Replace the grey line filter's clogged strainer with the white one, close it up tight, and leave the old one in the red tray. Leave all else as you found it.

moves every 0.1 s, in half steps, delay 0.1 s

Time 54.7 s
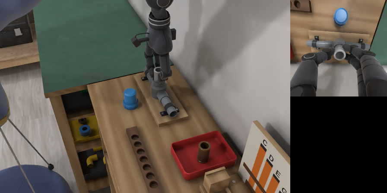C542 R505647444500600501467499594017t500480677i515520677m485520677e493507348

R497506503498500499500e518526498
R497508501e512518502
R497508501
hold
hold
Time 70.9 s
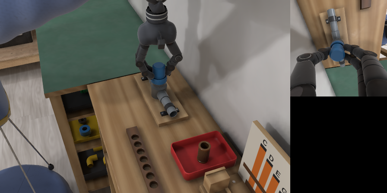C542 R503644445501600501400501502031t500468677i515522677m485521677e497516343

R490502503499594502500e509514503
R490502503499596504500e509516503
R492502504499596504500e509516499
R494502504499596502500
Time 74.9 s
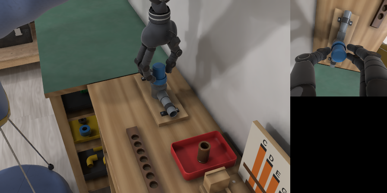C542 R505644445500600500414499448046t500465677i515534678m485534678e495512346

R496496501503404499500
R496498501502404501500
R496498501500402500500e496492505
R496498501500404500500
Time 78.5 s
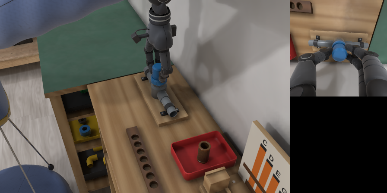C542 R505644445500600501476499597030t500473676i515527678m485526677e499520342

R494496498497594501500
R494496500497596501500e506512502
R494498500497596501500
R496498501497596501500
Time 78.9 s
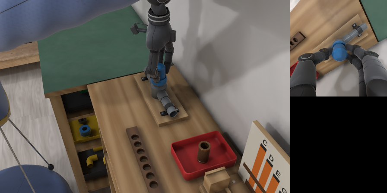C542 R504644444500600501544499590030t500474676i515527678m485526677e500523341

R496496501497582501500
R497496501497560501500
R497496501497534501500
R497496501497514501500
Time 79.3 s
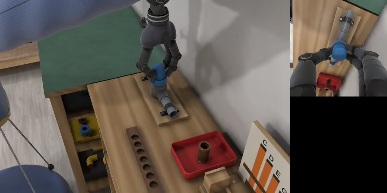C542 R504644444501600501584499554030t500473676i515527678m485526677e500523341

hold
R498496499499500502500
hold
Rt500519493i500483494m500486495
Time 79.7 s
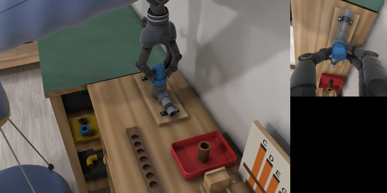C542 R504644444501600500586499551030t500473676i515527678m485526677e500523342

R497496501499496502500t500509497i500492498m500494498
R497496501499490502500t500499500i500501500m500501500
R497496501499482502500t500498500i500502500m500502500
R497496501498472499500t500497500i500503500m500503500
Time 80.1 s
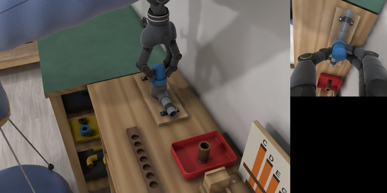C542 R504644444500600500583500556033t500472676i515528678m485526677e500523341

R498496499500450500500t500497500i500504500m500504500
R498498499500424500500t500495500i500505500m500505500
R498498499500412500500i500503500
R497498501500406500500m500503501e499496502
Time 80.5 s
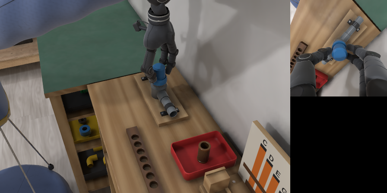C542 R504644444500600500559500581040t500468676i515532678m485530677e499521342

R497496501500408500500
R498498499500408500500e498498499
R498496499500408500500
R499496502501408498500
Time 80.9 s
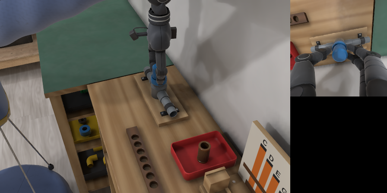C542 R504645444499600500483500598045t500465676i515533678m485533678e498518343

R499496502501408498500e499496502
R497498501500406500500
R497498501500406500500
R497498501501404498500e497496501
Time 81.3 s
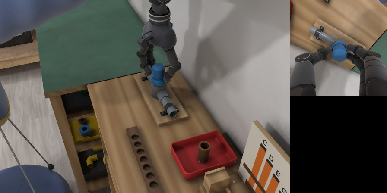C542 R505645444500600500423500564045t500465676i515533678m485533678e497516344

R497496501501402498500
R497496501500402500500
R497496501500406500500e497494503
R497496503500406500500
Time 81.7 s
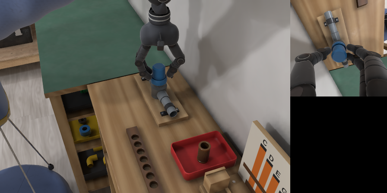C542 R505644445500600500400500495045t500465676i515533678m485533678e496513345

R497498501500406500500e497496501
R497498501501404498500
R497498501501404498500
R497496503500404500500e499494502
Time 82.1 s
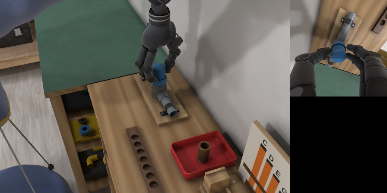C542 R505645445500600500428500431045t500465676i515533678m485533678e495511347

R496496501500402500500
R496498499500404500500
R496496501502404501500e496494501
R495496502502402501500
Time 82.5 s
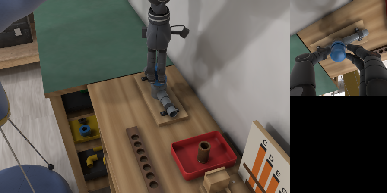C542 R504645445500600499492499400045t500465676i515533678m485533678e494508349

R498498499501402498500
R498496499501402498500e497494503
R496496501500406500500
R496498501500424500500
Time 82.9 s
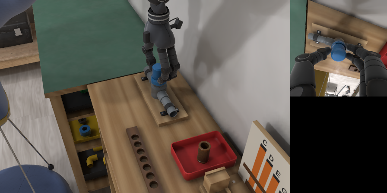C542 R504644445500600500562500421045t500465676i515533678m485533678e492505350

R496498501500448500500t500502500i500497500m500497500e507514492
R498496499500478500500t500511500i500489500m500488500
R499498497500506500500t500512500i500488500m500488500
R497496501500530500500t500501500i500499500m500498500
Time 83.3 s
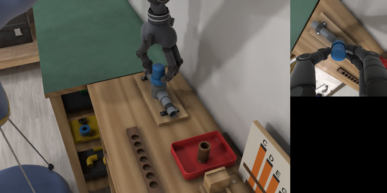C542 R504644445500600500582500443035t500469677i515528678m485527679e493506349

R497498501500548500500t500507497i500497498m500498498e510518491
R499498502500568500500t500515493i500490495m500492495e525550477
R500498500500584500500t500522491i500484494m500485494e525552477
R500498500500594500500m500486495
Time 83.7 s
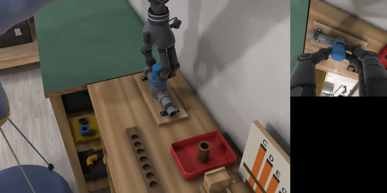C542 R504645445499600500552500415031t500471676i515526677m485524677e495510347

R500496500498594499500t500523492i500484495m500485495e508518494
R500496500498594499500
R500496500500596500500e506518489
R501496498501594498500
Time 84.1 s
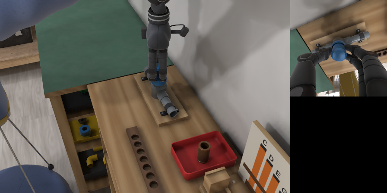C542 R504645445500600500484500401031t500472676i515526677m485524677e497514346

R501496496501594498500e506518489
R501496496500594500500
R501496496500594500500e499502497
R499496496498592499500
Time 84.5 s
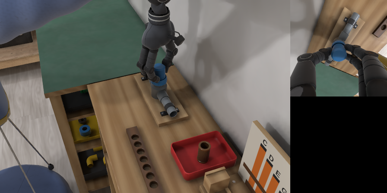C542 R504645445499600500424500435031t500472676i515526677m485525677e498517344

R499496496498592499500
R499496496498594499500e505514491
R498498493498596499500
R498498495498594499500
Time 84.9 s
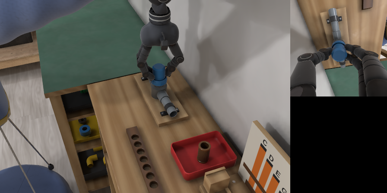C542 R505645445499600500400499500030t500473676i515526678m485525677e498517344

R496496494499594497500e505514491
R496496494499596497500
R496498494498594499500
R495498496498594499500e506514496
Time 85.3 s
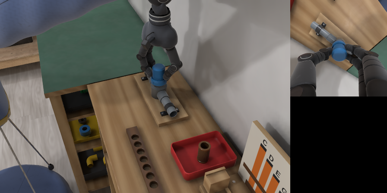C542 R505645445500600501425499566030t500473676i515527678m485525677e499520343

R493498496498594499500t500520493i500482494m500482495
R493498496497594501500
R494498498497594501500e506512500
R494498498497596501500
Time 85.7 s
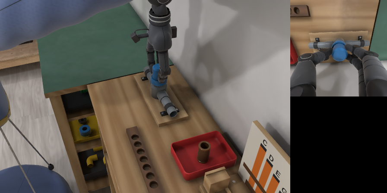C542 R505645445500600501486499599030t500473676i515527678m485526678e499522341

R494498498498594499500e506512500
R494498500497594501500
R494498500497594501500e508512503
R496498501497586501500
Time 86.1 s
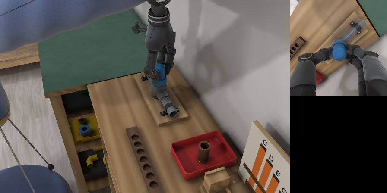C542 R504645444500600501555499584030t500473676i515527678m485525678e500524341

R496498501497568501500e500496506
R496498501499546502500
R496498501499522502500
hold
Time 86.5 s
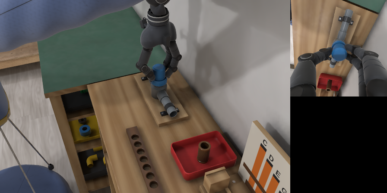C542 R504645444501600501586499552030t500473676i515526678m485525678e500523341

hold
R497498501499494502500t500513496i500489497m500489497
R497498501499486502500t500502500i500498500m500498500
R497498501499478502500t500499500i500501500m500501500
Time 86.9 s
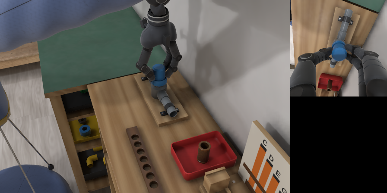C542 R504645444501600500584499554031t500473676i515527678m485525678e500523342

R498498499499468502500t500498500i500503500m500503500
R498498499500442500500t500497500i500503500m500504500
R497498501500418500500t500495500i500505500m500507500e499498502
R497496501500408500500t500495500i500505500
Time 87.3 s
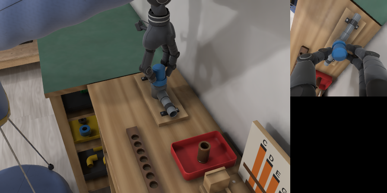C542 R504645444500600500561500580037t500470677i515530678m485528678e500522342

R498496499500408500500i500503500
R498496499501408498500e497496497
R497496501501406498500
R497498501500408500500e499498502
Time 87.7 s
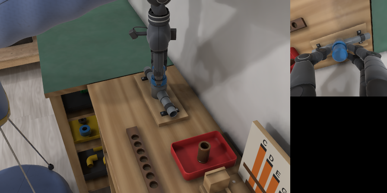C542 R504645444500600500496500600046t500465677i515534678m485533678e499520343

R499498502500408500500
R499498502500408500500
R497496501500406500500e497496501
R497496501501404498500
